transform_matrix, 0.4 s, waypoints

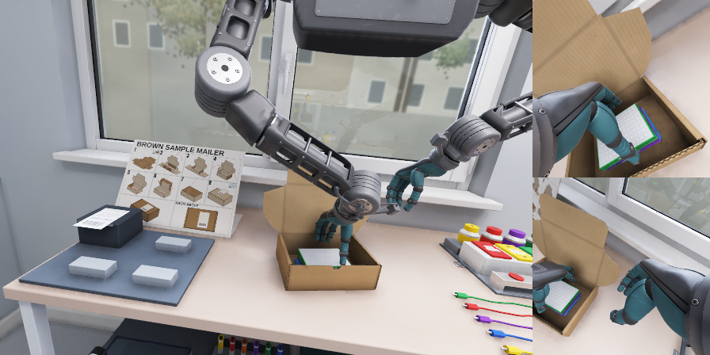R 27 -175 1023, -20 21 -96, 94 31 -13, 40, tips 15 19 125, 21 74 126, 4 75 126, -13 75 122. L -26 -11 892, -1 -1 -100, -97 -22 2, 96, tips 15 9 124, 21 -103 125, 4 -103 125, -13 -103 122. Base. Camera -611 145 1230, 96 7 -27, 10 -99 9
right matrix: -0.265 0.943 -0.203 0.027 0.928 0.306 0.211 -0.175 0.261 -0.132 -0.956 1.023; gripper: 0.040; thumb: 0.015 0.019 0.125; index: 0.021 0.074 0.126; middle: 0.004 0.075 0.126; ring: -0.013 0.075 0.122
left matrix: 0.224 -0.974 -0.014 -0.026 -0.975 -0.224 -0.008 -0.011 0.004 0.015 -1.000 0.892; gripper: 0.096; thumb: 0.015 0.009 0.124; index: 0.021 -0.103 0.125; middle: 0.004 -0.103 0.125; ring: -0.013 -0.103 0.122
base: 0.000 0.000 0.000

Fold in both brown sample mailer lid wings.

right matrix: -0.265 0.943 -0.202 0.027 0.928 0.306 0.210 -0.176 0.260 -0.132 -0.956 1.023; thumb: 0.015 0.020 0.125
left matrix: 0.225 -0.974 -0.007 -0.026 -0.974 -0.225 -0.002 -0.010 0.001 0.007 -1.000 0.943; ring: -0.013 -0.104 0.122
